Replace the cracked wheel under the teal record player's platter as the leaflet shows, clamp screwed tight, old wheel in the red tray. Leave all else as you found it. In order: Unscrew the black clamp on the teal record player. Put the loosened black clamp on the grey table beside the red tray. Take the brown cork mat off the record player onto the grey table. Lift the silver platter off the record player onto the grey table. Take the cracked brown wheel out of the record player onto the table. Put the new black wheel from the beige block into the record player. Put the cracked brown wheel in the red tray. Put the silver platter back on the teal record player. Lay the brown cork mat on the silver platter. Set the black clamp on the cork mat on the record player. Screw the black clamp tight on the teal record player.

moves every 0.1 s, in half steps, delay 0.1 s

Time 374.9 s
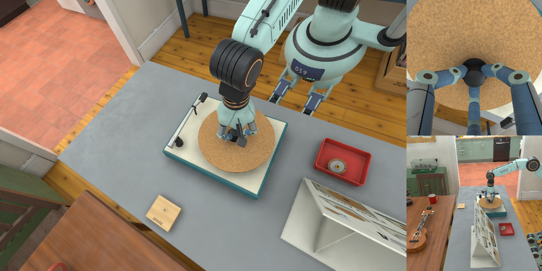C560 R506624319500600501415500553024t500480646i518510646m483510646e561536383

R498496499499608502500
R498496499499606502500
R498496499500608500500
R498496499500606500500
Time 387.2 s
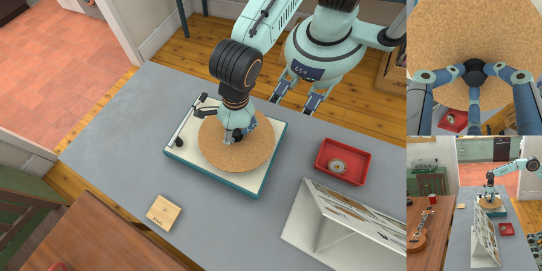C560 R506624319500600500546500589036t500474647i523513647m477513646e561536383

Ri501501500
hold
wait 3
R500500500500472500500
R500500500500442500500
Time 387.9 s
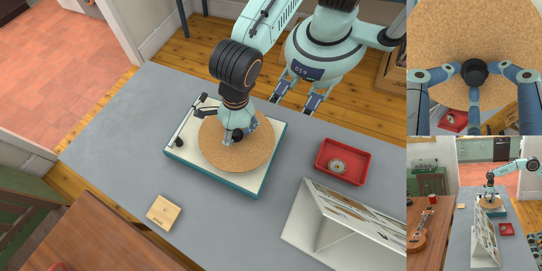C560 R506624319500600500546500589046t500469647i527516646m473515647e561536383

R500500500500422500500
R500500500500406500500
R500500500500398500500
R500500500500400500500
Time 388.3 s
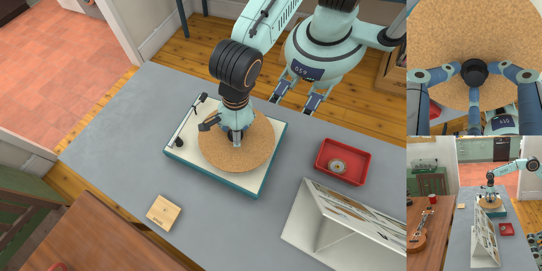C560 R506624319500600500491500600046t500469647i527516646m473515647e561536383

R500500500500398500500
R500500500500400500500
R500500500500396500500
R500500500500400500500
